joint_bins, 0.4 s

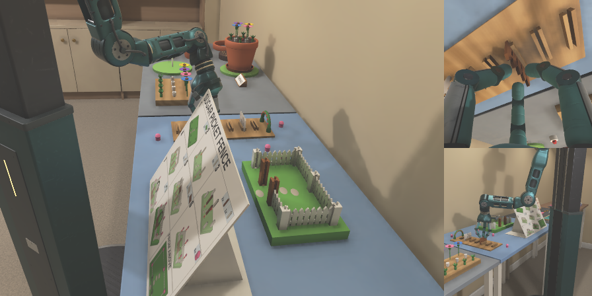R joints 17 6 87 -33 -90 -88, 406 -142 64, 12 10 -99, 30 95 13, 22, tips 0 -19 152, 17 10 152, -17 10 152. Torso joints 822. Base. Camera -477 -711 559, 75 42 -51, 52 -85 5

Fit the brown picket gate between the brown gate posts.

128 128 119 128 136 133 16 128 133 128 124 126 128 132 126 128 128 128 128 128
